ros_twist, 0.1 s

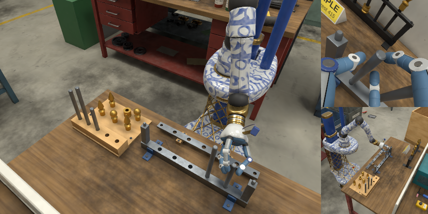R 640 202 135, 88 27 -38, 30 -95 3, 32, tips 0 -25 147, 20 12 146, -21 12 147. Base. Camera 1081 213 777, -61 -38 -69, -53 85 0

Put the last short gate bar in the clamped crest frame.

twist: {linear: {x: -0.117, y: -0.037, z: 0.024}, angular: {x: 0.00, y: 0.00, z: 0.00}}
gripper: {position: 0.035}
thumb: {thumb_x: 0.000, thumb_y: -0.016, thumb_z: -0.001}
index: {index_x: 0.020, index_y: 0.009, index_z: 0.010}
middle: {middle_x: -0.011, middle_y: 0.012, middle_z: -0.001}
cmd_vel: {linear: {x: 0.000, y: 0.000}, angular: {z: 0.00}}
